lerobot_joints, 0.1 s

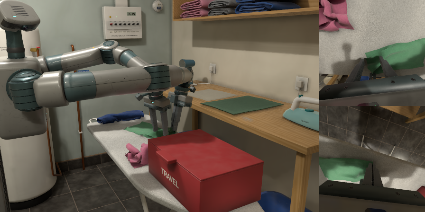R joints 95 20 -102 66 -73 92 36, 688 -137 917, -22 0 -97, 15 -99 -3, 3. L joints 104 -8 -110 78 -81 75 -81, 608 -151 922, 15 7 -99, -27 96 3, 58. Torso joints 665. Base. Camera 38 -1261 1369, 44 86 -25, 89 -46 -2
{"right_j1.pos": 95.1, "right_j2.pos": 19.5, "right_j3.pos": -101.7, "right_j4.pos": 66.3, "right_j5.pos": -72.5, "right_j6.pos": 91.8, "right_j7.pos": 36.4, "right_grip.pos": 2, "left_j1.pos": 104.2, "left_j2.pos": -8.3, "left_j3.pos": -109.8, "left_j4.pos": 77.9, "left_j5.pos": -80.9, "left_j6.pos": 75.0, "left_j7.pos": -81.1, "left_grip.pos": 45, "t1.pos": 664.9, "forward.pos": 0.0, "left.pos": 0.0, "turn_left.pos": 0.0}

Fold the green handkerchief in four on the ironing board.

{"right_j1.pos": 95.1, "right_j2.pos": 19.5, "right_j3.pos": -101.7, "right_j4.pos": 66.4, "right_j5.pos": -72.5, "right_j6.pos": 91.8, "right_j7.pos": 36.5, "right_grip.pos": 3, "left_j1.pos": 103.1, "left_j2.pos": -8.3, "left_j3.pos": -108.6, "left_j4.pos": 74.4, "left_j5.pos": -77.3, "left_j6.pos": 77.5, "left_j7.pos": -83.8, "left_grip.pos": 49, "t1.pos": 664.9, "forward.pos": 0.0, "left.pos": 0.1, "turn_left.pos": 0.0}
